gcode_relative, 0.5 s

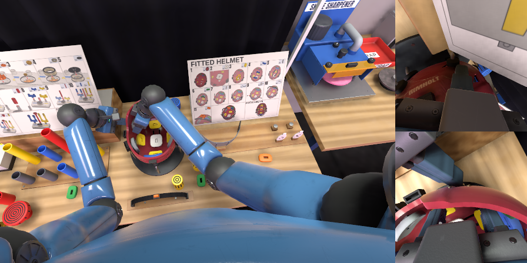R 538 172 118, 15 44 -89, 95 -31 0, 59. L 551 220 122, 33 -49 -81, 83 -27 49, 0. Base. Head -8 61. Camera 95 -9 805, 48 -7 -88, -14 -99 0

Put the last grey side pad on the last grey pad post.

T1 G91 G1 X-1.2 Y-5.2 Z1.3 A0.0 B0.0 C0.0 S73.8
T2 G91 G1 X1.1 Y5.0 Z0.8
